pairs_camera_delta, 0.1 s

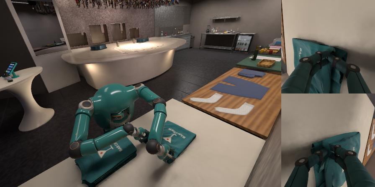R 46 326 951, 52 45 73, 52 -84 15, 0, tips 0 -10 144, 12 5 147, -12 6 147. L 191 392 808, 55 50 67, -53 83 -19, 0, tips 0 8 145, 12 -4 146, -12 -5 146. Base. Camera 788, -6 -87 -48

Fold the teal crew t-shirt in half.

R: position x=-1 y=+0 z=+1 rotation rx=+0.0 ry=-0.1 rz=+0.1 grip=+22 thumb thumb_x=+0 thumb_y=-12 thumb_z=+1 index index_x=+0 index_y=+16 index_z=+0 middle middle_x=+0 middle_y=+16 middle_z=+0 | L: position x=+0 y=+0 z=+0 rotation rx=+0.0 ry=-0.4 rz=-0.2 grip=+22 thumb thumb_x=+0 thumb_y=+14 thumb_z=+0 index index_x=+0 index_y=-17 index_z=+0 middle middle_x=+0 middle_y=-16 middle_z=+0 | base forward=+0 left=+0 turn_left=+0.0
